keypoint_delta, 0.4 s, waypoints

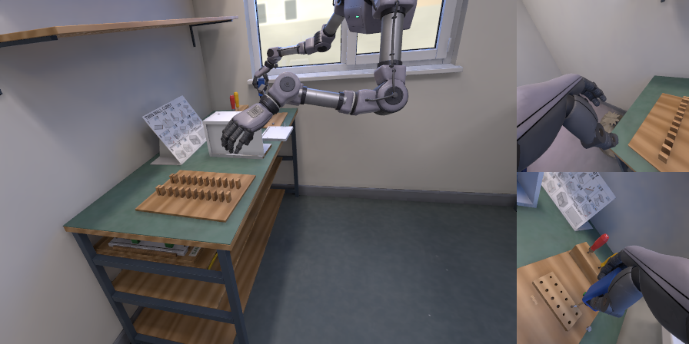R -25 393 1916, -4 99 12, -100 -3 -8, 35, tips 15 20 124, 22 69 125, 5 70 125, -13 68 122, -32 64 110. L -102 323 810, -42 90 14, 72 24 65, 65, tips 15 -6 124, 24 -87 125, 5 -87 125, -14 -86 122, -36 -87 109. Base. Camera 1417, -5 47 88, 99 11 0

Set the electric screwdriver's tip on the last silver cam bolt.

R488499527496500477525503479t503539485i499480494m500485494r498497499l500500500 L500500500497499497504501503t500500500i500500500m500500500r500500500l499500499
